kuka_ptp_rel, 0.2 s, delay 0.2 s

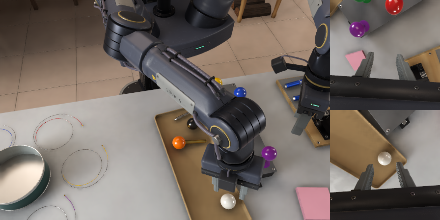R joints 3 74 49 27 -64 84 -118, 716 -138 81, 14 7 -99, 69 71 15, 45. L joints -8 58 23 47 -39 80 -108, 648 72 138, 11 -4 -99, -69 71 -10, 45. Torso joints 429. Camera 870 -350 664, -56 22 -80, 37 93 0

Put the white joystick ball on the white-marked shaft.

R: PTP_REL {A1 0.19, A2 1.65, A3 -0.63, A4 -0.42, A5 0.01, A6 -1.60, A7 -0.18}
L: PTP_REL {A1 0.01, A2 -0.04, A3 0.00, A4 0.07, A5 0.00, A6 -0.03, A7 0.02}
